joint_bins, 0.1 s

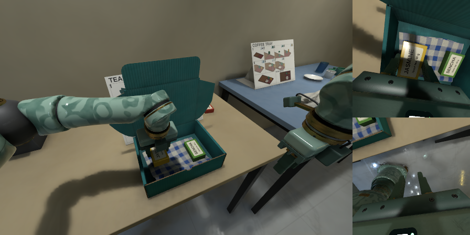R joints 127 69 -98 133 -114 112 8, 393 -272 175, 5 2 -100, 34 -94 0, 34. L joints 103 21 -92 104 -139 113 69, 507 65 89, 19 9 -98, 39 -92 -1, 54. Torso joints 226. Base. Head 0 38. Camera 203 -1 472, 79 0 -61, 0 -100 0

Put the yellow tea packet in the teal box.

128 128 128 128 128 128 128 78 124 127 126 127 125 125 130 122 128 128 128 128 128 128
